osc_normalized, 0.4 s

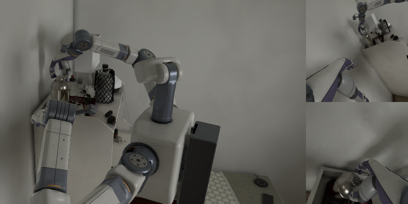R 607 -242 561, 3 0 -100, 99 -13 3, 61, tips 15 9 124, 24 85 125, 6 86 125, -10 40 62, -22 40 55. L 360 198 533, 20 -25 -95, -73 60 -32, 96, tips 15 12 123, 21 -106 124, 4 -106 125, -13 -107 122, -28 -104 102. Base. Camera -154 961 1039, 23 -90 -37, -95 -28 11

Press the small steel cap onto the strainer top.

[-0.005, -0.008, 0.089, 0.000, 0.000, 0.000, -0.26, 0.000, 0.000, 0.000, 0.000, 0.000, 0.000, 0.000, 0.000, 0.000, 0.001, -0.001, 0.008, -0.003, 0.001, 0.015, 0.000, 0.000, 0.000, 0.000, 0.000, 0.000, -1.00, 0.000, 0.000, 0.000, 0.000, 0.000, 0.000, 0.000, 0.000, 0.000, 0.000, 0.000, 0.000, 0.000, 0.000, 0.000, 0.000, 0.000, 0.000]
